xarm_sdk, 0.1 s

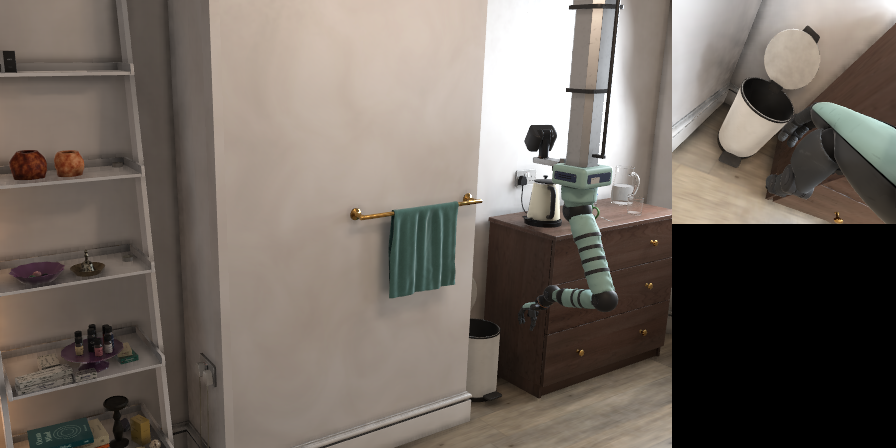R 240 -23 469, 11 -1 -99, 98 -14 11, 52, tips 15 13 124, 23 80 126, 5 80 125, -11 40 66, -27 38 60. Base. Camera -1855 2299 1703, 83 -51 -25, -52 -85 1
arm.set_servo_cartesian([240.0, -23.2, 469.0, 173.7, -0.1, 81.8])
arm.set_gripper_position(457)
arm.move_thumb(14.6, 13.3, 124.4)
arm.move_index(23.5, 79.9, 125.7)
arm.move_middle(5.0, 80.0, 125.2)
arm.move_ring(-11.3, 40.0, 65.9)
arm.move_little(-27.1, 37.9, 59.6)
base.move(0.0, 0.0, 0.0)

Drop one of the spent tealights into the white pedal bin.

arm.set_servo_cartesian([239.1, -20.1, 468.9, 173.7, -0.2, 81.8])
arm.set_gripper_position(458)
arm.move_thumb(14.7, 13.9, 124.4)
arm.move_index(23.2, 79.4, 125.7)
arm.move_middle(5.0, 80.1, 125.2)
arm.move_ring(-11.3, 40.0, 65.7)
arm.move_little(-27.1, 37.9, 59.7)
base.move(-0.8, 16.6, 0.0)
